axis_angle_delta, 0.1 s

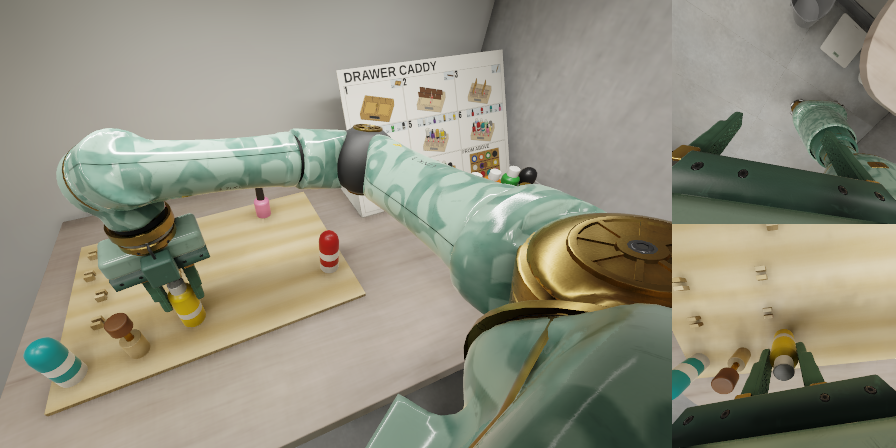R 504 -138 899, 0 0 -100, -37 -93 0, 34. L 363 318 997, 0 1 -100, -18 -98 -1, 110. Base. Head -52 42. Camera 159 -65 1284, 46 -58 -67, -78 -62 0

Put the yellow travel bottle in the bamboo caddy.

right position: 0.0 -0.1 0.1; rotation: -0.23 -0.97 -0.04 0.1; gripper: 2.4
left position: 0.0 0.0 0.0
base: 0.0 0.0 0.0
